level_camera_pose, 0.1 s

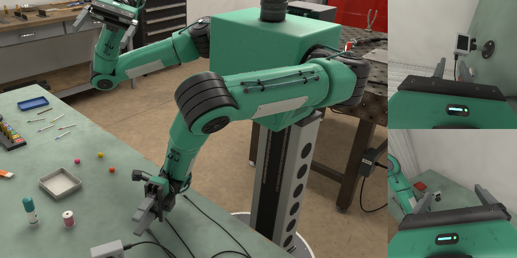R -230 224 834, -23 33 -92, -95 -28 13, 110. L -130 603 579, -38 0 -93, -1 100 0, 35. Camera 724, 0 51 86, 100 0 0
R443556459477533408405472513110 L468651395462500407499600500035

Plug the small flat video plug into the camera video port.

L467650395461501408500600501035
